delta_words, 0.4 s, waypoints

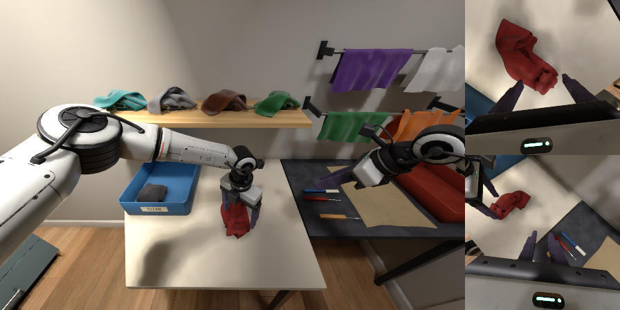R 289 376 340, -33 85 41, 79 1 62, 30. L 24 516 310, 0 100 0, 79 0 -61, 104. Base. Head 0 38. Camera 577, 0 61 79, 100 0 0

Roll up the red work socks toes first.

L left 2 up 1 near 3 ccw 28
